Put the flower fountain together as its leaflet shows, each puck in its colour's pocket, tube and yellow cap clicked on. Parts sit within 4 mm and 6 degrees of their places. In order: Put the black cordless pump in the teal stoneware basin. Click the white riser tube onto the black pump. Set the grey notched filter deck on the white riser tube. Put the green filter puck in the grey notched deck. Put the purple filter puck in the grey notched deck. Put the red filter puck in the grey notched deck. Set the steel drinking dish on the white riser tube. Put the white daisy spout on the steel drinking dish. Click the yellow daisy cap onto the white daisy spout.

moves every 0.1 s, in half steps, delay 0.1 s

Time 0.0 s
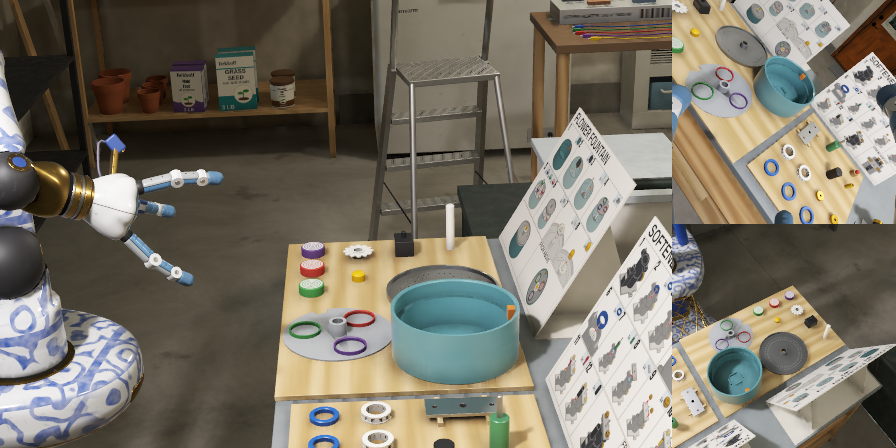C522 R441641611581543540549488413142t500418647i571541647m429541647e360582654

hold
B503502504
B512506514
B523512525
B532517536
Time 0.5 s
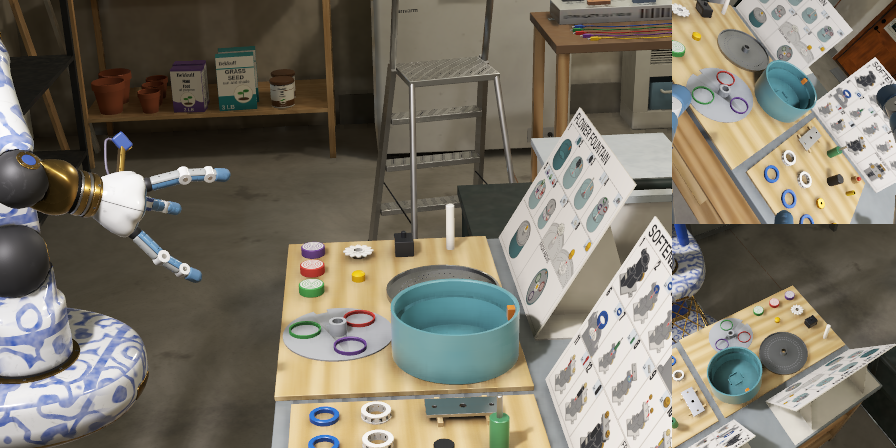C522 R447640616580542543552488415142t500418647i571541647m429541647e365582656

B537520543
B537520544
B535519542
B531517536
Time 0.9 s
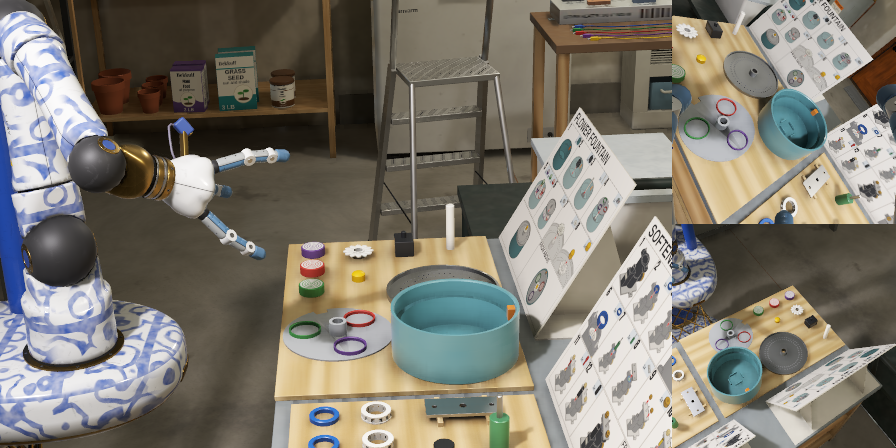C522 R467641635573543553562488423142t500418647i571541647m429541647e379582664

B522511524
B511505511
hold
hold
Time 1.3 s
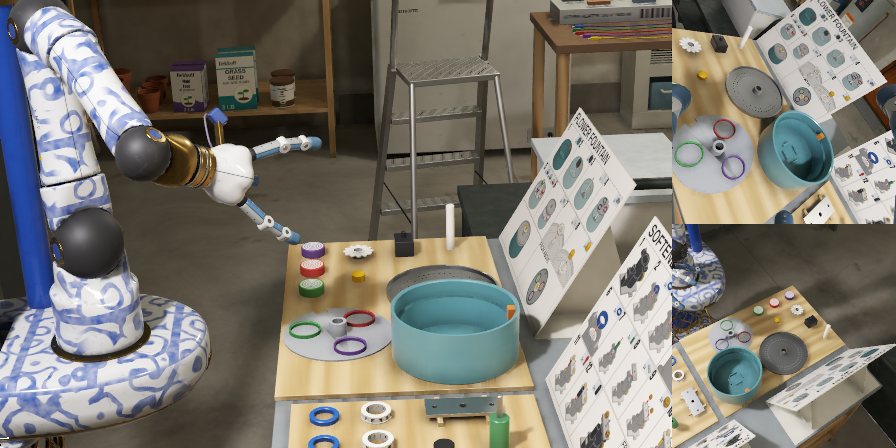C522 R473641642571543556566488425142t500418647i571541647m429541647e385582667

hold
hold
hold
hold
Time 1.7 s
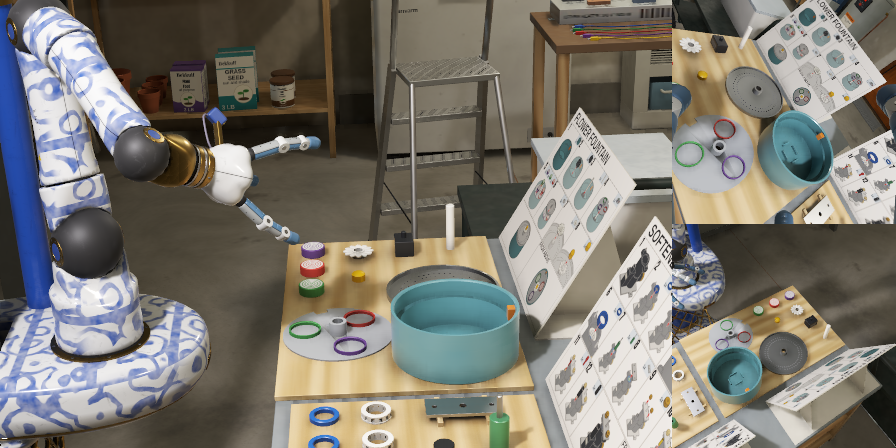C522 R473641642571543556566488425142t500418647i571541647m429541647e385582667

hold
R507516510494494508500t500505500i496498500m504498500
R515536522489486518500t500510500i491495500m509495500
R523554531480480526500t500511500i490494500m510494500
R528564537472476528500t500510500i491495500m509495500
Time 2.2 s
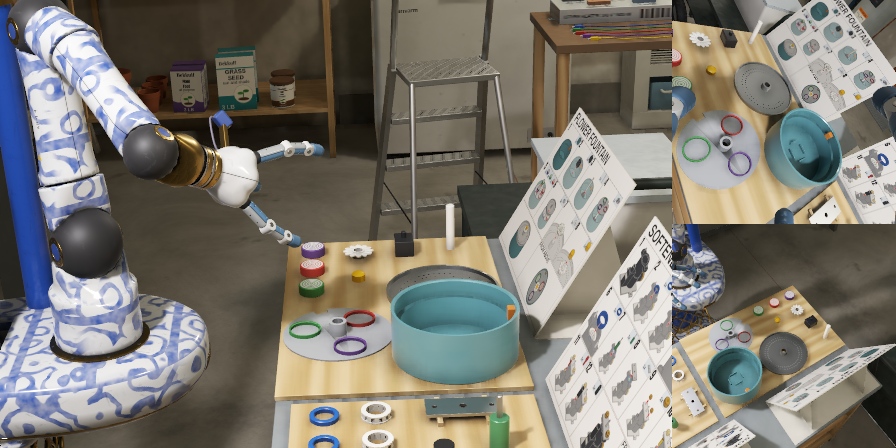C522 R475646645563551558571491431132t500426647i564537647m436537647e387582664

R534564543466474525500t500507500i491495500m509495500
R539560543464474522500t500505500i491495500m509495500
R546554547461472517500t500505500i491495500m509495500
R553546552461470508500t500506500i491495500m509495500
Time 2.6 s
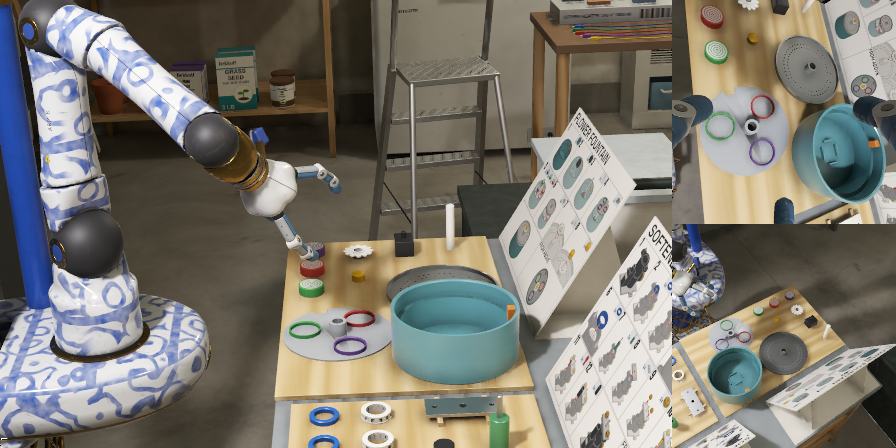C522 R482661654540575552585490449109t500435647i553531647m447531647e394581658

R560538559460470501500t500507500i491494500m509494500
R565530568463468496500t500508500i491494500m510494500
R566520578468468491500t500508500i490494500m510494500
R563514583472470490500t500508500i490495500m510495500
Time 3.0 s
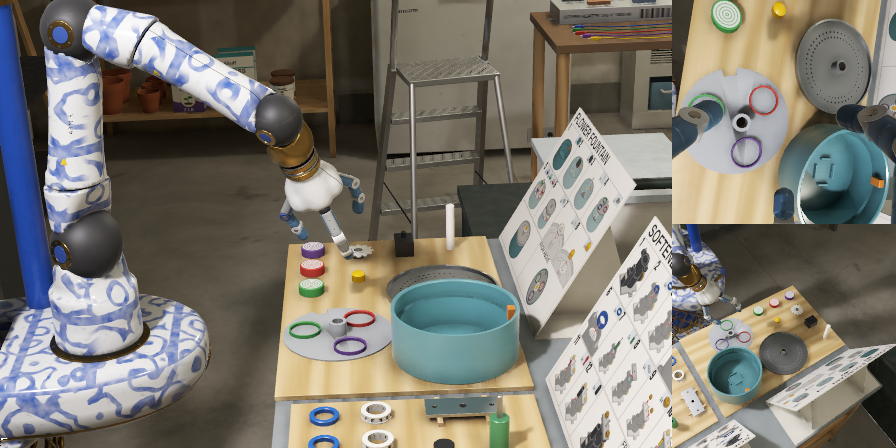C522 R495669667529588537595480475086t500444647i542524647m458524647e405582653

R558512588479472489500t500508500i495498500m504498500
R554510589482474489500t500508500i496498500m504498500
R551508591485476489500t500511500
R547508595486476491500t500508499i487492497m513492497
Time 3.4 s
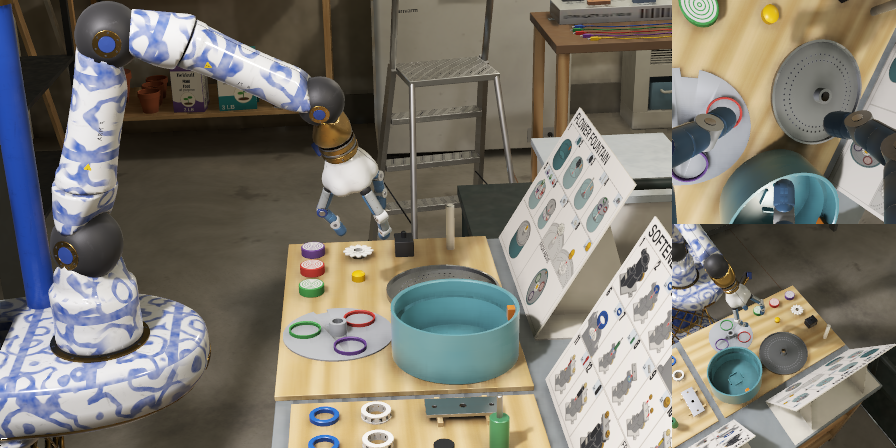C522 R508671685528592529596471499069t500454647i535521647m465521647e419585651

R540510597488476492500t500501499i499499499m501499499
R534512596489478491500t500505499i497498499m503498499
R531514599490478492500t500501500i505503501m495503501e563530527
R528516599490478495500
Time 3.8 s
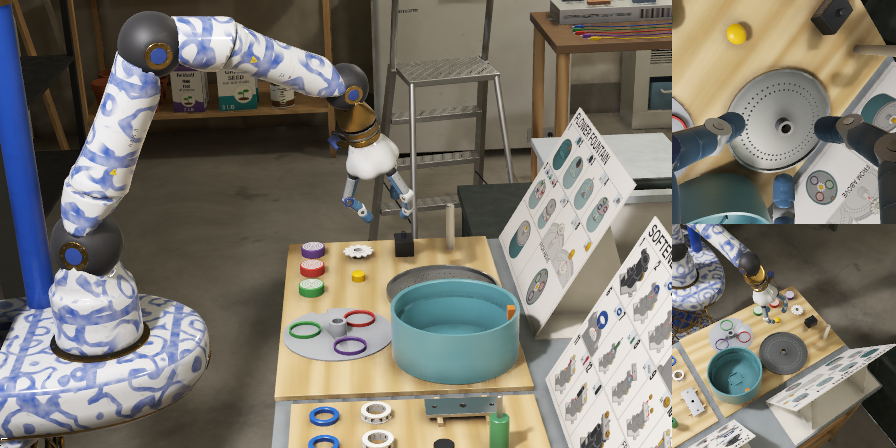C522 R516674706528593525593467518056t500461646i530517646m470517646e433591655

R527522597490480498500
R523526599489480499500
R517534596487482504500
R514542593484484506500
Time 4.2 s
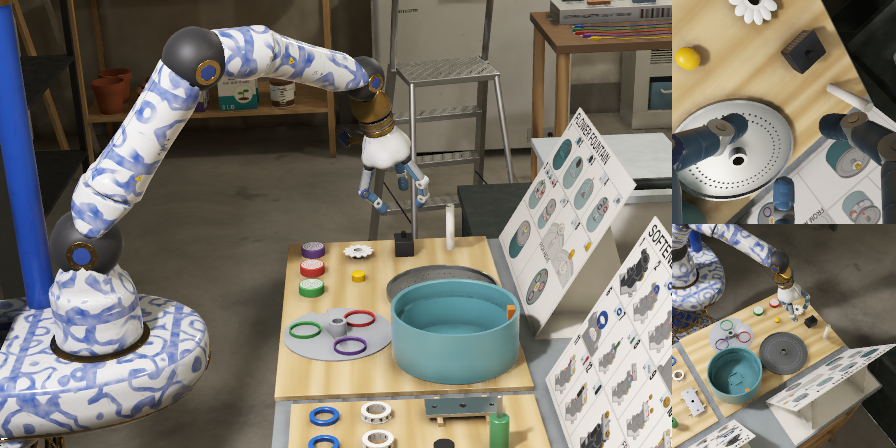C522 R522678727524595521589469535061t500461646i533519647m467519647e447601667

R512550584483486511500
R507554570481488515500
R501558548481490518500
R496560531481494520500
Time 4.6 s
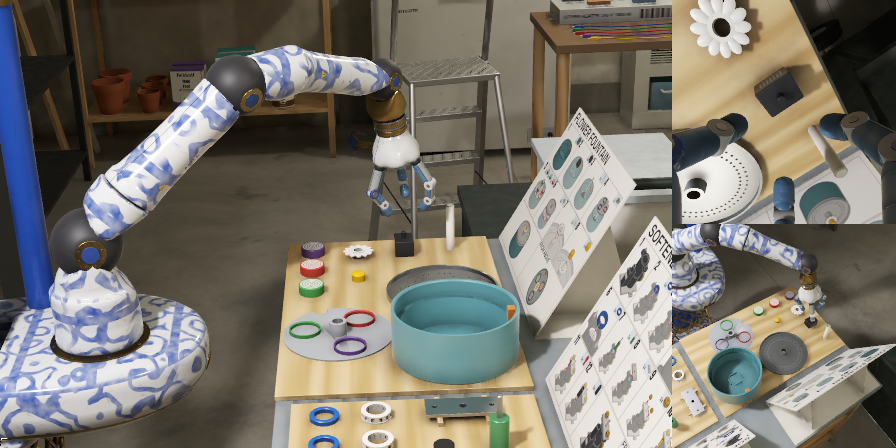C522 R524689744512599510587484547061t500461646i533519647m467519647e458619684

R495548513484498518500
R494532503490500512500
R496514498495500507500
R499504499
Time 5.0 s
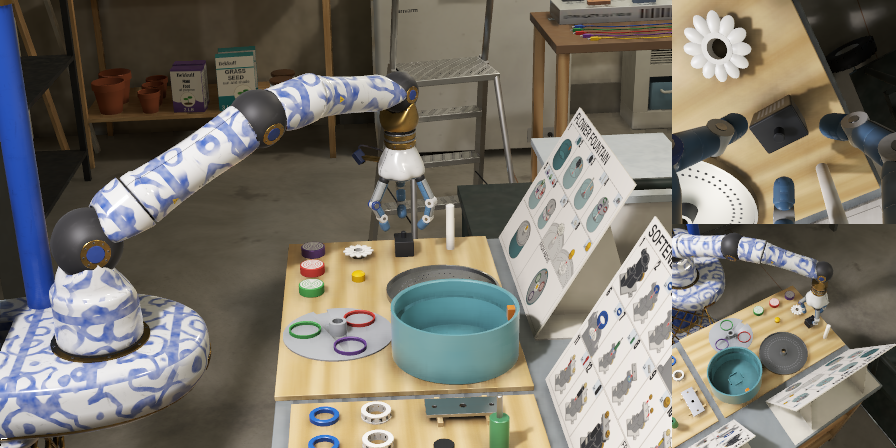C522 R522698746500600500587499549061t500461646i533519647m467519647e462631692

hold
hold
R503514497t500502500i498499500m502499500
R503530494t500504500i496497500m504498500
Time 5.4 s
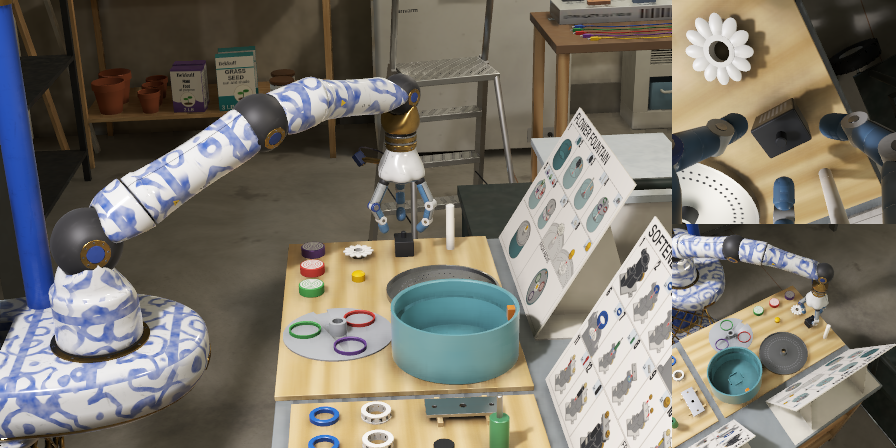C522 R522699746500600500587500549061t500461646i533519647m467519647e462632692

R503538494t500504500
R503532497t500504500i496498500m504498500
R501524499t500504500i496498500m504497500
R500514500t500504500i496498500m504497500
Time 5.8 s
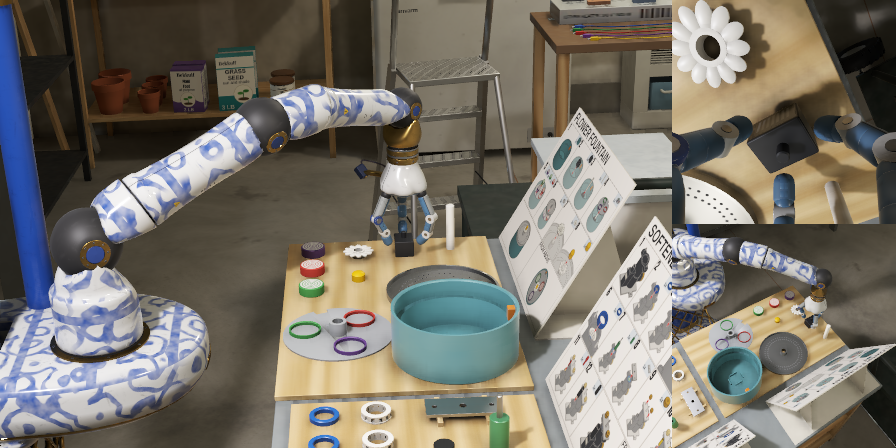C522 R523706745500600500587500549051t500466646i529516647m471517647e463633692

R500506500t500504500i496498500m504497500
Rt500504500i496498500m504498500
Rt500504500i496498500m504498500
Rt500499500i500499500m504498500
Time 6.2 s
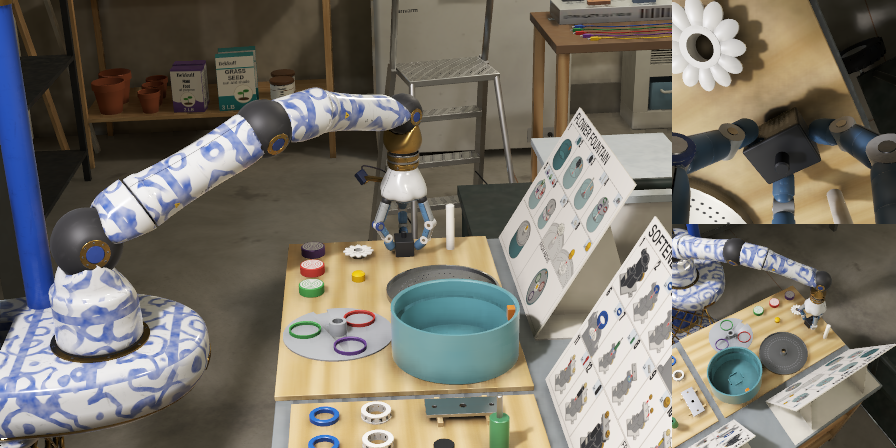C522 R523708745500600500587500549042t500470647i525514647m476514647e463634692

Rt500504499i494496498m506497498
Rt500513495i483490492m516491492
Rt500521491i474486486m524486486
Rt500522491i475486486m524485486
hold
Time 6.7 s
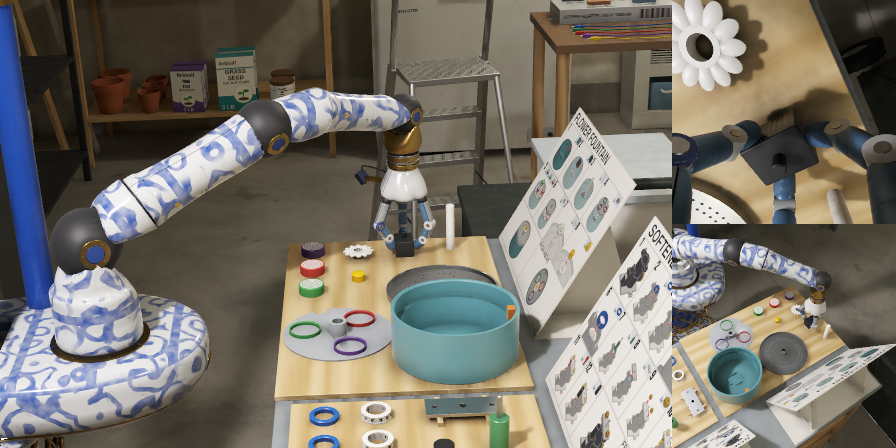C522 R523708745500600500587500549036t500473646i522513645m478513646e463634692

hold
R501476489t500520491
R504456475m523484486
R507448445
R512450416
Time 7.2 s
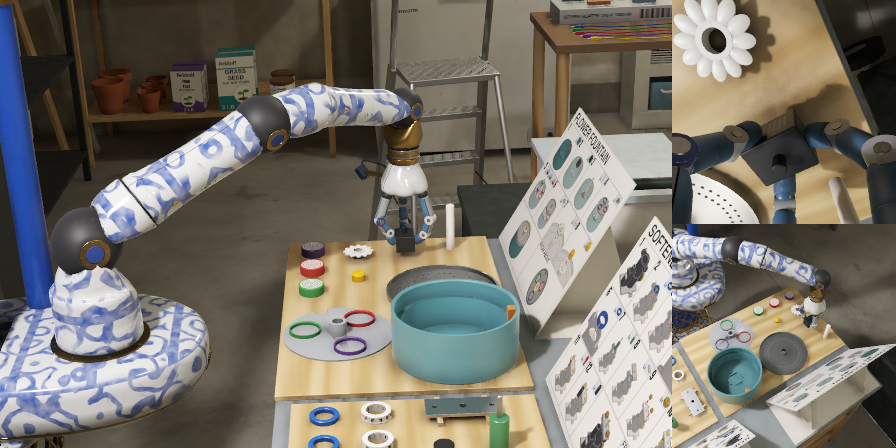C522 R523702741500600500587500549036t500473646i522513645m478513646e462628687

R514454397
R515462394e495452426
R515468394e495460429
R516470393e492466435
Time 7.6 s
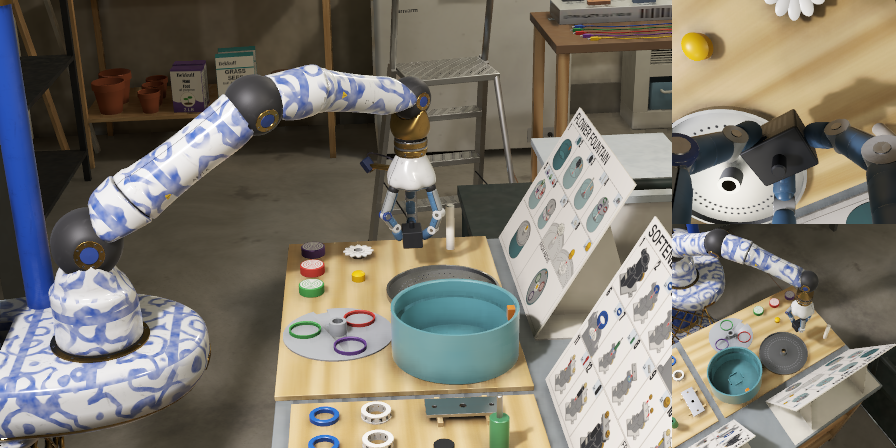C522 R526693720500600501587499549036t500473646i521513645m478513646e461616671

R515472392
R515476392
R515478392
R516478390
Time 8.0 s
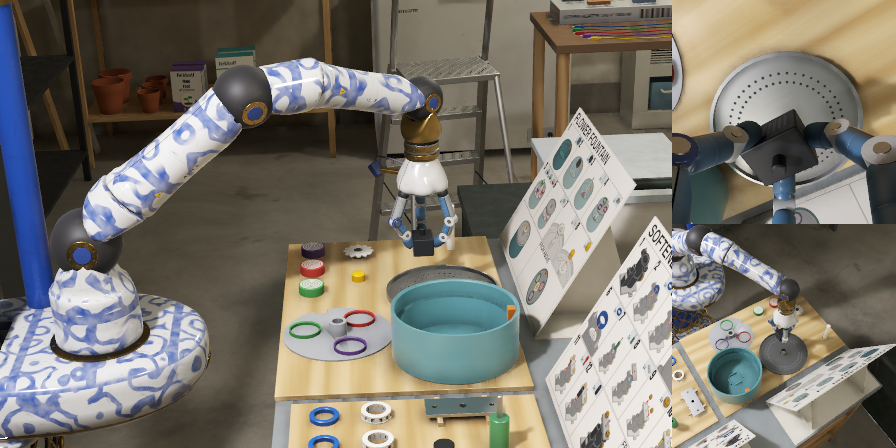C522 R530688696500600500587500549036t500473646i521513645m478513646e458610658

R515480392500498500500
R516482390i478486487m523483486
R515486392
R516488390
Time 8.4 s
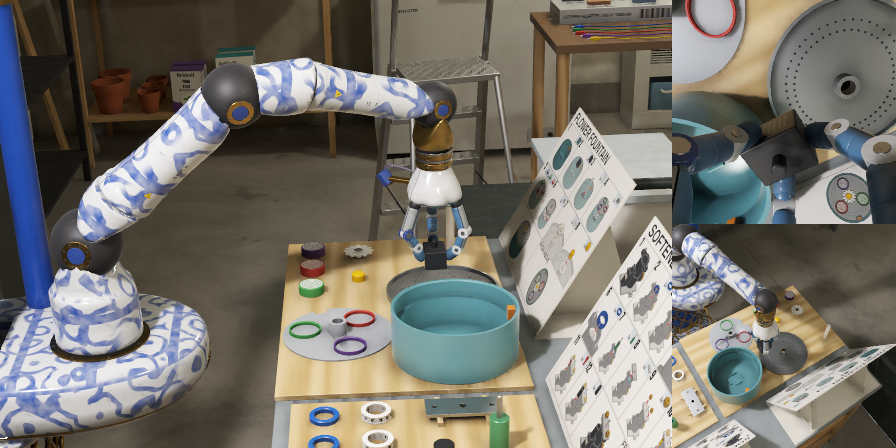C522 R533684673500600501586499550036t500473646i521513645m478513646e456608648

R516492387
R516496393
R511502414
R507506442
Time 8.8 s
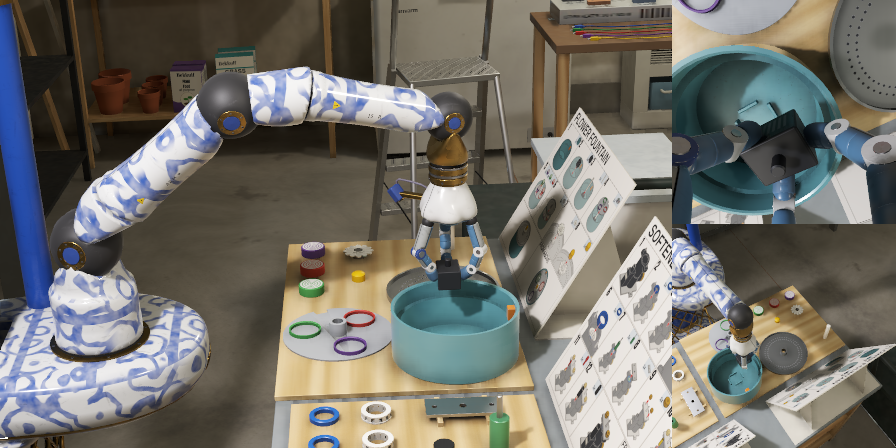C522 R536682650500600501587500550036t500472646i521513645m478513646e456610639

R504504472
hold
hold
Ri478486488m522482486
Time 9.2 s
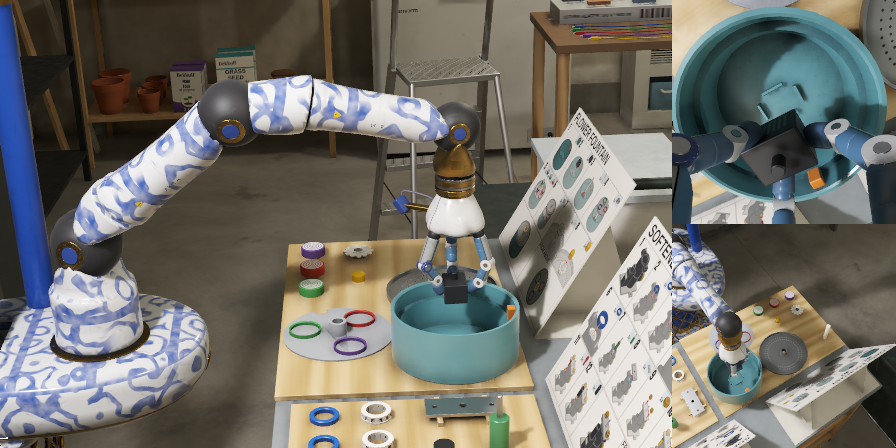C522 R537683644500600500587500550036t500472646i521513645m478513646e456611638

R500502500
R500518500497500503500
R500536500496500504500
R501550499496502504500e516520496
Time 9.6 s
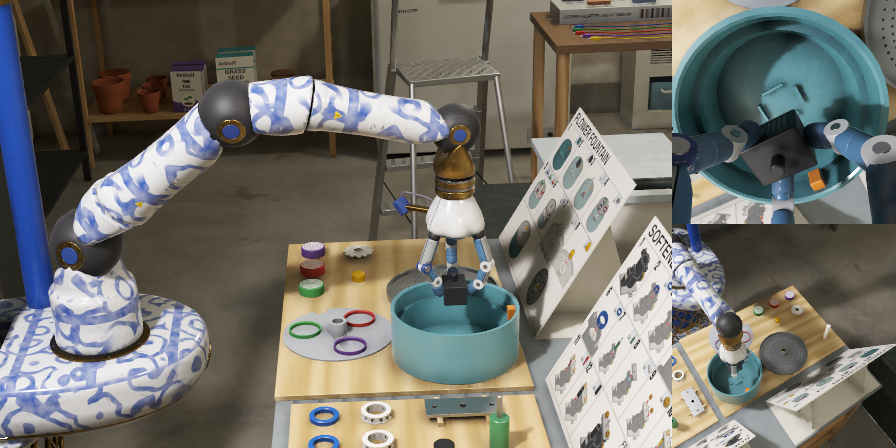C522 R537686644499600499587502550036t500472646i521512645m477512646e458612639

R500556500497502503500e516522494
R499556499
R499550501i480486488
R500540500
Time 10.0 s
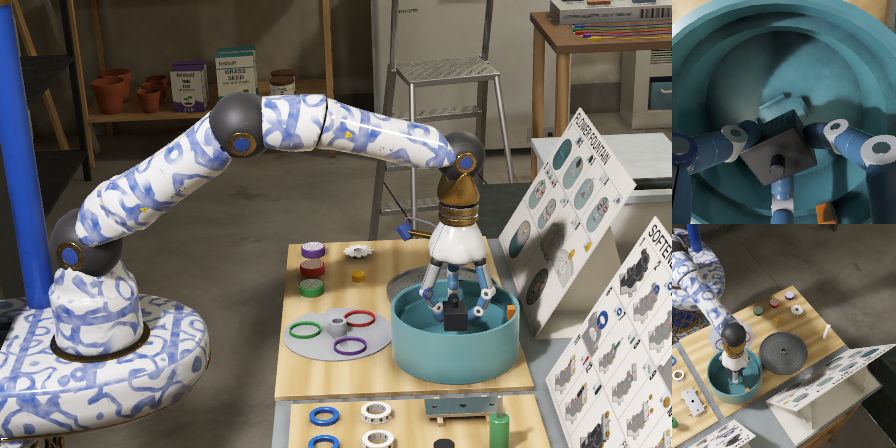C522 R537698644497600497587504549036t500472646i521512645m477512646e461616637

R500528500
R499520499
R499514499
R500510500
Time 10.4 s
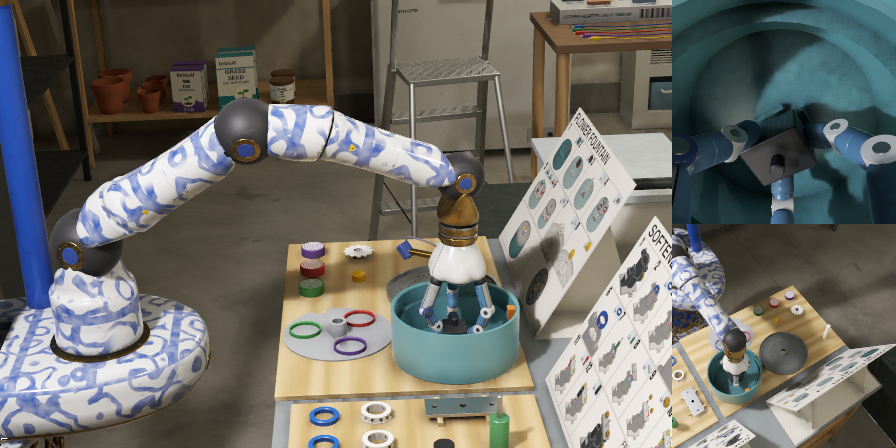C522 R537704644497600497587504549036t500472646i521512645m477512646e462618637

R500508500
R499506501
R499504501
hold
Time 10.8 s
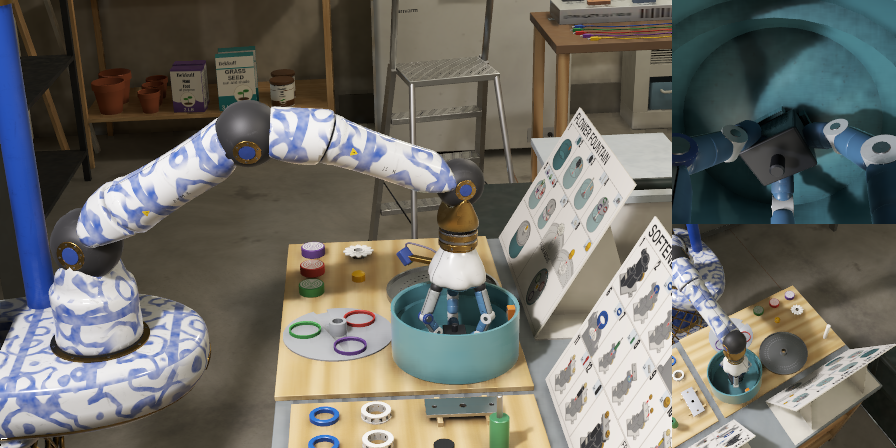C522 R537706644497600497587504549036t500472646i521512645m477512646e462618637

hold
R500500500499500501500t500517493i485489492m517487490
R500498500t500506498i495496498m506495498
Rt500499500i501500500m499500500
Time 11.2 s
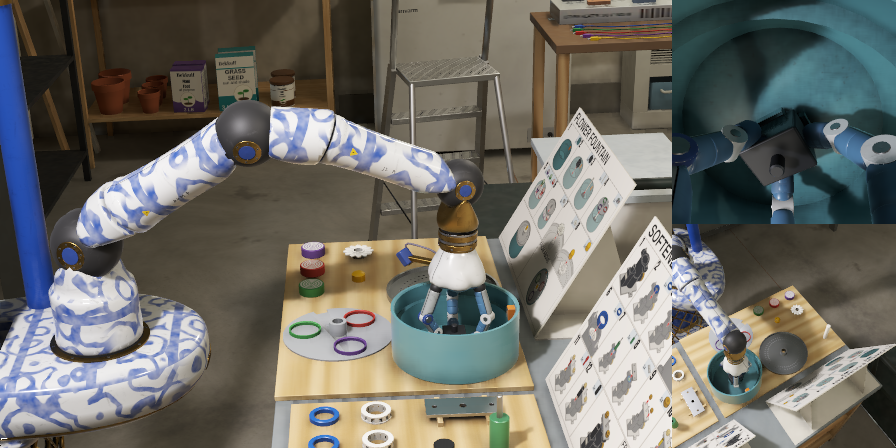C522 R537706644497600497587504549036t500472646i521512645m477512646e462619637

Rt500499500i501501500m499500500
Rt500499500i501501500m499501500
Rt500498500i502501500m499501500
Rt500496500i506503500m495503500
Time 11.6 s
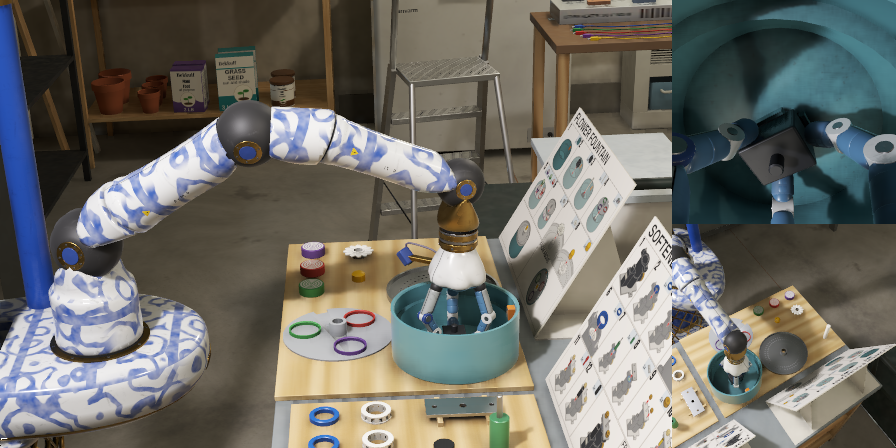C522 R537706644497600497587504549041t500469646i523513645m475513646e462619637

Rt500495500i506503501m494504500
Rt500497500i505503501m496503500
R500494500t500502500i501501501m500501500
R500474500t500506499i493496498m508496498
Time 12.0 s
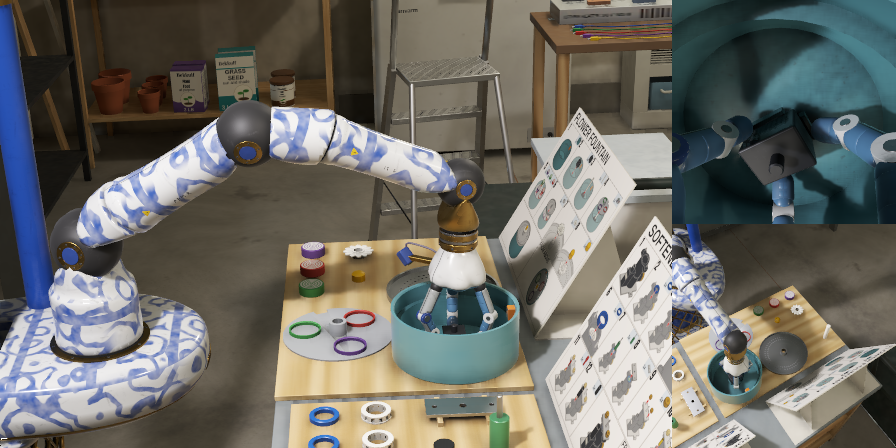C522 R537706644497600497587505549052t500465646i529516646m470517646e462618637

R500450500t500501500i499499500m501500500
R499428511501502499500t500504499i495497498m505497499
R500418527503506494500t500500501i503502501m498501501
R500430557506514492500t500500501
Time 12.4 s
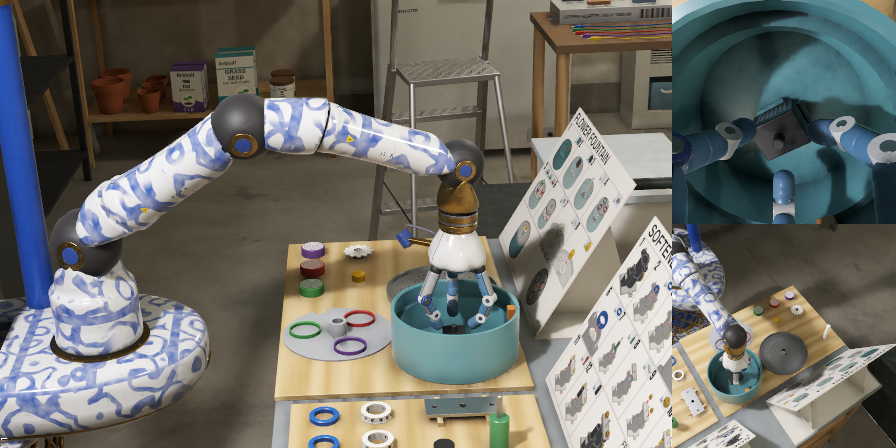C522 R537694646498600497587503548043t500469646i525514645m475515645e459613639

R499450585509522489500
R498468599511526485500
R497476598512528484500
R497480595515528484500
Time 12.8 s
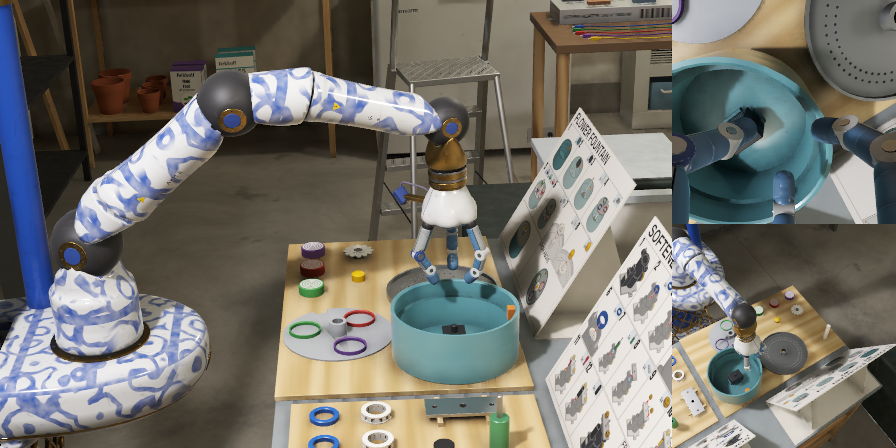C522 R537684664508600503594491533047t500468647i528516646m473516646e453606646

R499484593518528484500
R498488586518528484500
R498490581519528485500
R498492581520528487500e482484516
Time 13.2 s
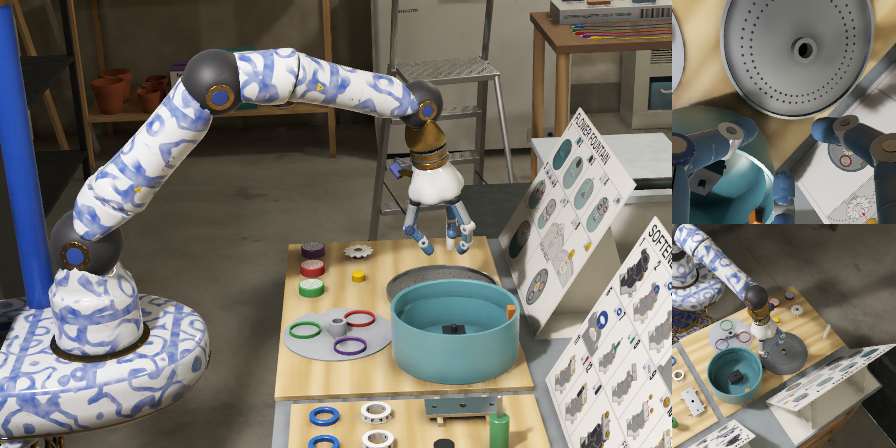C522 R537681684522597512597477511047t500468647i528516646m473516646e448601652

R499494582520528487500e485486519
R498496583520528487500e485488525
R498498586520528487500
R498498586523526487500
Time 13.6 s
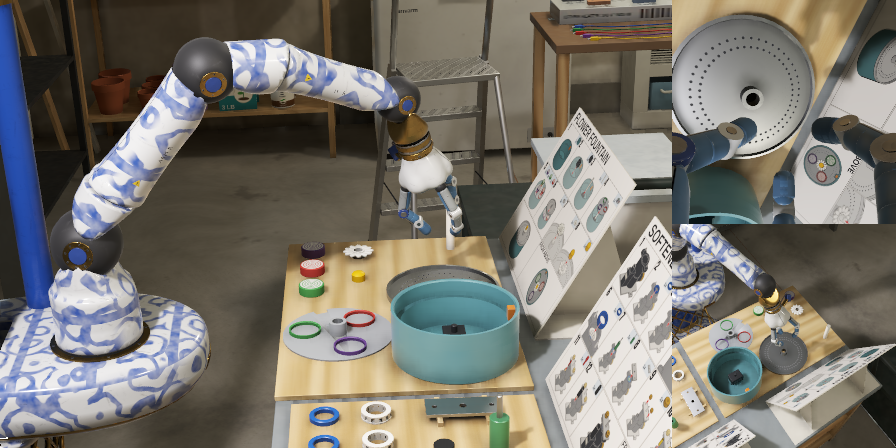C522 R537680702534592520594468486047t500468647i528516646m473516646e445598658

R499500588525524488500
R497504592525524488500
R498508599523524490500
R498514602523522490500
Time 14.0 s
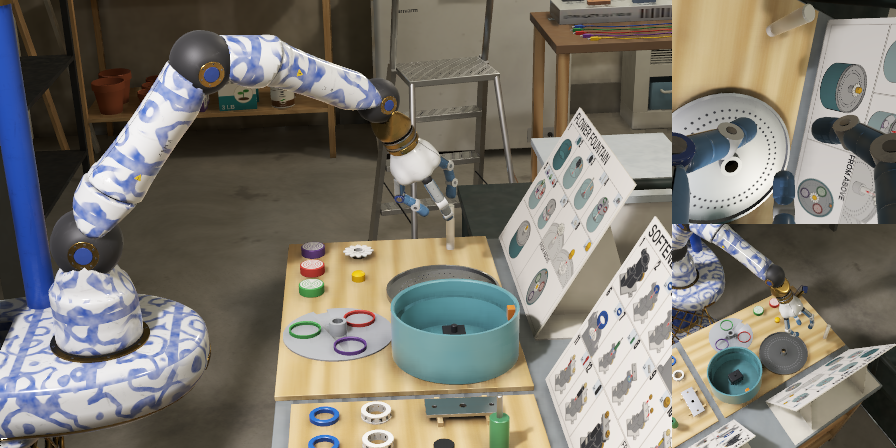C522 R538680722546584528586465463048t500468647i528516646m473516646e444598667

R498520599522520491500
R498522578516514494500
R498520551510508496500
R500514524
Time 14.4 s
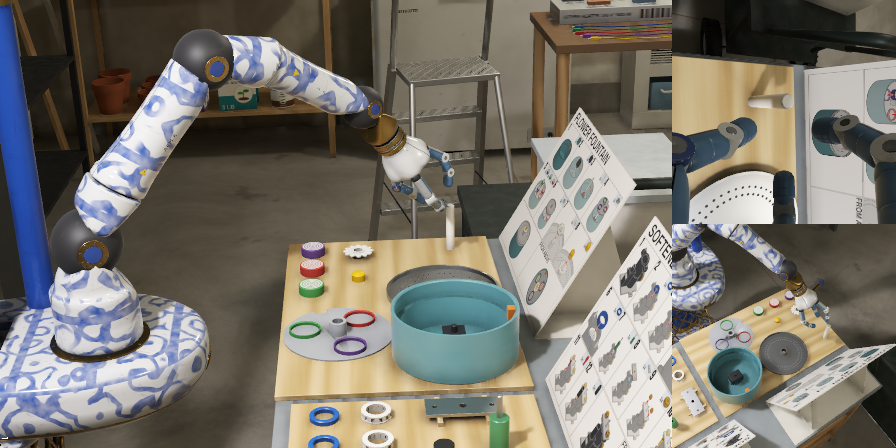C522 R538684741554578533579468448048t500468647i528516646m473516646e444601679

hold
R500500500
hold
R504502502t500503500i498499500m502499500
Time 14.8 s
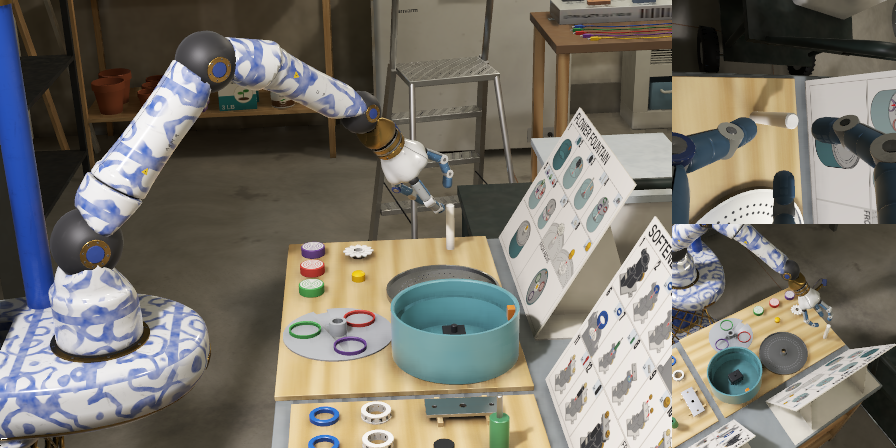C522 R538685743555577534578468447048t500468647i528516646m473516646e444602680

R521518511t500506500i496498500m504498500
R536534521
R535540520t500506500i496498500m503498500
R522538512t500506500i496498500m503498500
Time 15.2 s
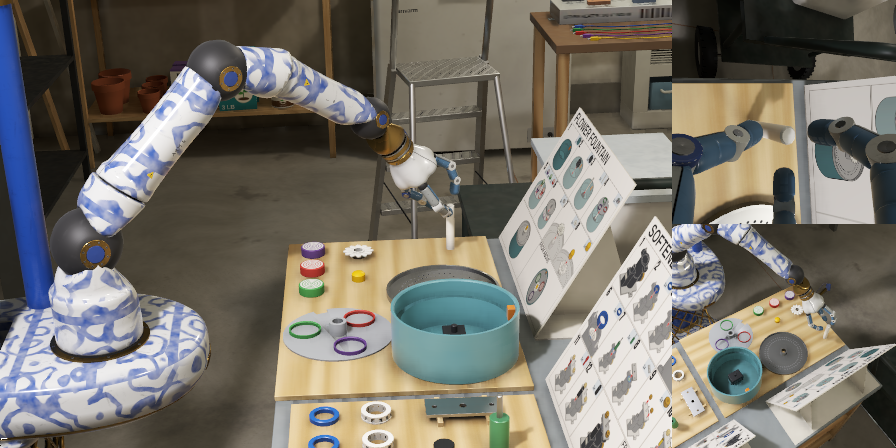C522 R543691746554577533578468447038t500475647i524514646m477514646e449608683

R508526506t500505499i496498500m503498500
R503514503t500506500i496498500m503498500
R500506500t500505500i496497500m504498500
R499502499t500504500i496497500
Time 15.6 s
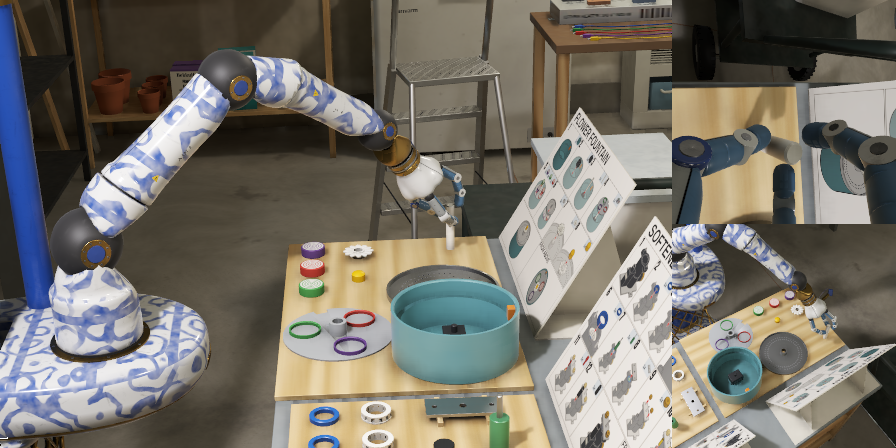C522 R545695747554577533578468447027t500482647i520512646m480511646e451611685

Rt500505500i496497500m504498500
Rt500505500i496498500m504498500
Rt500505500i496498500
Rt500505500i496498500m504498500
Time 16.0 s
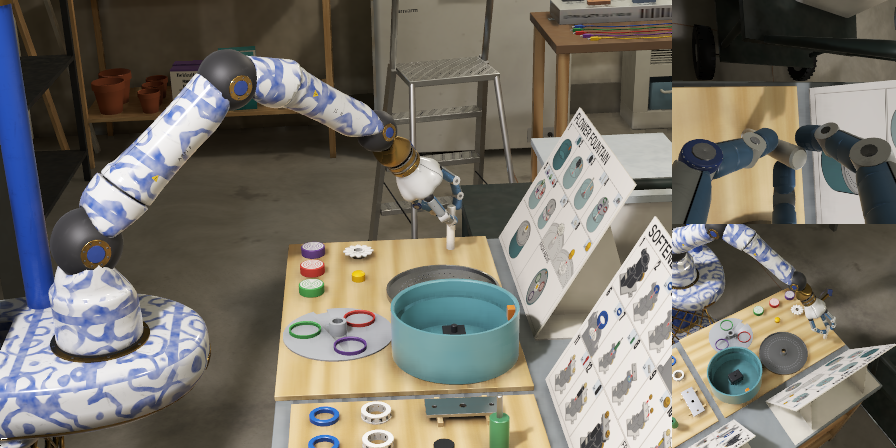C522 R545695747555577533578468447017t500487647i516509647m484510646e451611685

Rt500501499i499499499m501499499
Rt500511494i486491492m514491492
Rt500521486i473484480m526484481
Rt500527481i467481473m533480473
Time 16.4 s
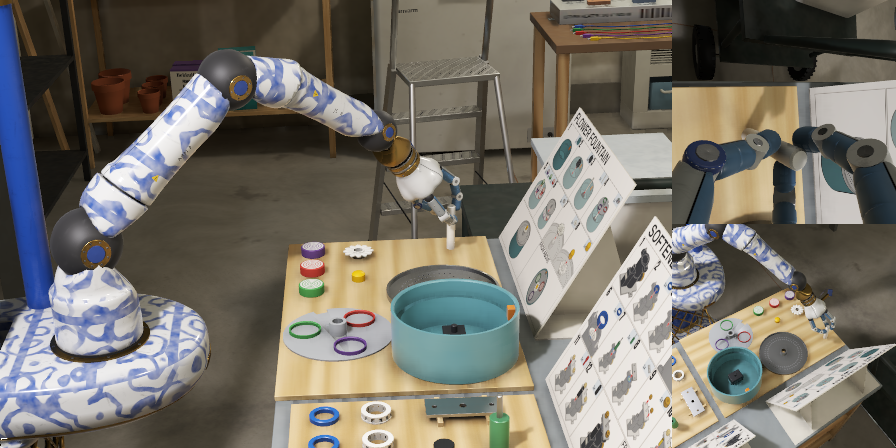C522 R545695747554577533578468447012t500489646i513507645m485509646e451611685

Ri469483474
Rt500525483i470484476
Ri470485476
hold
R501498501500500500500
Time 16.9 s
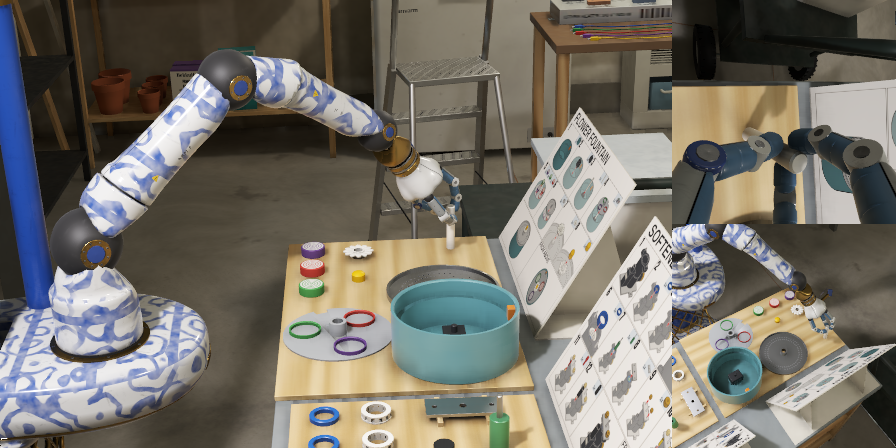C522 R545695747554577533578468447010t500491645i511506645m485509645e451611685

R501492501493502504500
R503484503487502509500
R504478504479502516500i470485476m532479473
R503472497477504519500
